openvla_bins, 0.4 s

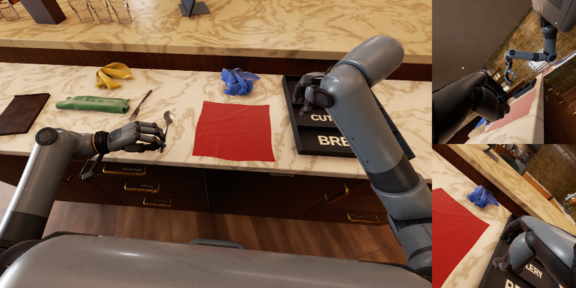R 259 -118 526, 0 57 82, 8 -82 57, 41, tips 17 18 124, 26 75 124, 6 75 124, -15 75 121. L -171 2 525, 76 20 62, -61 56 56, 0, tips 17 -40 122, 24 -55 124, 6 -58 123, -13 -57 120. Base. Head 5 56. Camera 511, 0 -56 -83

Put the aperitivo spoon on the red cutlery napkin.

128 128 128 128 128 128 107 128 128 128 128 128 128 128 128 128 128 128 128 129 127 128 128 127 127 0 129 128 129 128 128 128 128 128 128 128 128 128 128 128 128 128 128
